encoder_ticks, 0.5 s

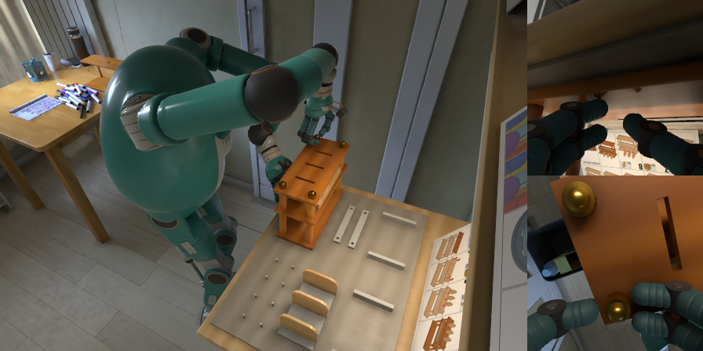R joints 116 52 -92 106 -69 76 24, 413 -73 189, 1 2 -100, -65 -76 -2, 23, tips 0 -20 129, 12 20 130, -12 19 131. L joints 74 20 -84 114 -164 62 160, 360 -185 43, 47 -64 -61, 80 60 0, 12, tips 0 15 145, 12 -14 147, -12 -14 147. Torso joints 483. Base. Camera 323 -867 753, -6 75 -66, 100 4 -5
3362,2635,999,3251,1264,2916,2321,23,0,-20,129,12,20,130,-12,19,131,2892,2280,1091,3351,183,2751,3870,12,0,15,145,12,-14,147,-12,-14,147,483,0,0,2048

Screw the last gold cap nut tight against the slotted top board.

3302,2636,1080,3256,1226,2971,1585,23,0,-20,129,12,20,130,-12,19,130,2891,2278,1088,3347,183,2751,3869,15,0,15,145,12,-18,149,-12,-14,147,483,0,0,2048
